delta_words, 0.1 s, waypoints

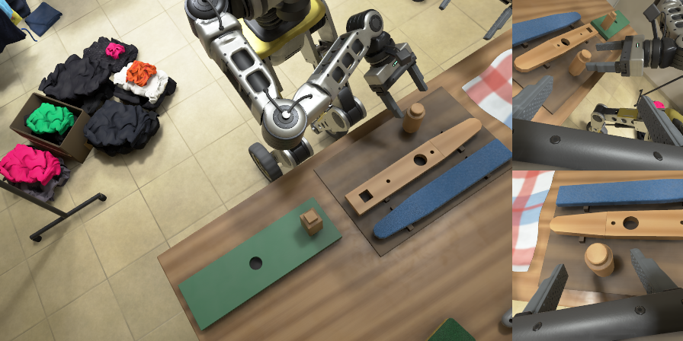R 226 878 530, 51 72 -48, -69 0 -73, 82. L 351 784 668, -62 46 -64, -79 -35 51, 110. Base. Camera 998, -14 91 39, 99 16 0

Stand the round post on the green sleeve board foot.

R right 10 down 30 near 10 tipaway 0 close 11 L right 0 B500500501
